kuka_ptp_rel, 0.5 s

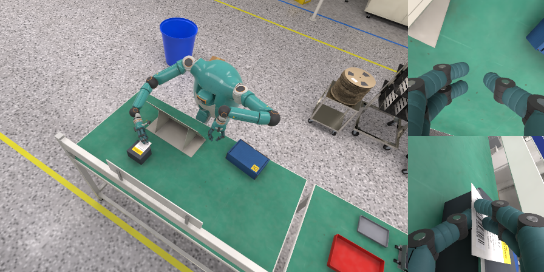R joints 65 45 -45 65 134 -41 -51, 668 -83 78, 39 88 -28, 50 6 87, 0, tips 0 -6 144, 12 6 145, -12 13 146. L joints 99 94 -64 128 101 -88 -2, 401 289 201, 19 1 -98, -49 87 -8, 16, tips 0 17 146, 12 -16 146, -12 -16 147. Torso joints 455. Base. Camera 1219 696 1464, -50 -30 -81, -63 77 10

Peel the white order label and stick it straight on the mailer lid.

R: PTP_REL {A1 0.77, A2 0.08, A3 0.03, A4 -0.36, A5 -0.20, A6 -0.38, A7 0.69}
R: SET_index({index_x 0.0, index_y -1.4, index_z -0.3})
L: GRIP(16.1)
